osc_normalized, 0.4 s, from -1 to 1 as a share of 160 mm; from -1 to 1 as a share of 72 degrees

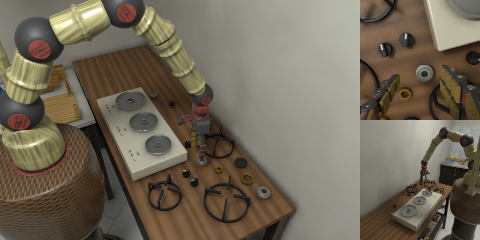R 605 41 123, 0 1 -100, 3 100 1, 68. Base. Camera 310 -748 1008, 20 73 -66, 96 -27 -1

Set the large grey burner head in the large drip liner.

[0.421, -0.434, -0.060, -0.001, 0.001, 0.066, -0.03, 0.000, 0.000, 0.000]
